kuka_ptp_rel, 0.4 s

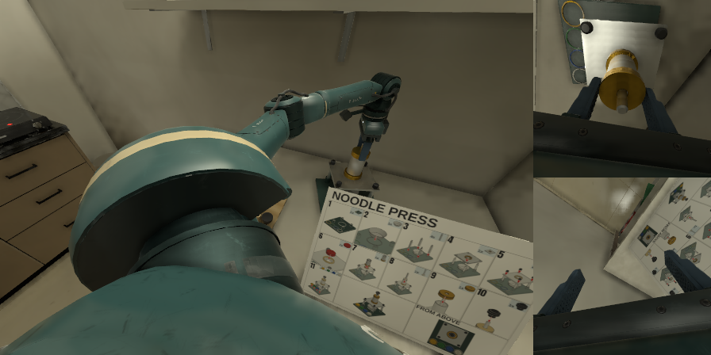R joints 132 27 -115 104 -55 79 -115, 407 -90 360, 0 0 -100, 0 100 0, 110. L joints 80 48 -69 52 -103 94 145, 577 452 219, 4 -1 -100, 61 79 2, 57. Torso joints 474. Base. Head 66 42. Camera 63 77 589, 30 69 -66, 92 -40 0

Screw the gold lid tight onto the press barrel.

R: PTP_REL {A1 0.06, A2 0.06, A3 0.01, A4 0.11, A5 0.00, A6 -0.01, A7 0.04}
L: PTP_REL {A1 -0.19, A2 0.60, A3 0.09, A4 1.00, A5 0.13, A6 0.09, A7 0.38}
L: GRIP(47.5)
